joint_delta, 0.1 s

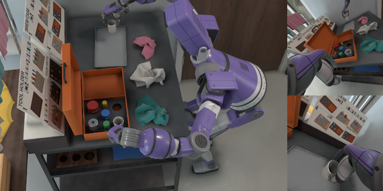R joints 138 83 -82 108 -107 79 -139, 524 -415 933, 1 0 -100, 96 -27 0, 45, tips 15 16 124, 24 76 125, 7 76 126, -10 42 56. L joints 136 67 -73 74 115 -92 -46, 538 374 982, 0 0 -100, -50 87 0, 32, tips 15 -23 124, 21 -70 126, 4 -70 125, -12 -70 122. Torso joints 252. Base. Camera 523 1233 2507, -6 -58 -81, -99 12 -2

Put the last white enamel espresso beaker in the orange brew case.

R493469512538502513530485t501513498i499494499m500494499r500500500 L501500500500500500500499t500500500m500500500r500499500 B500500500
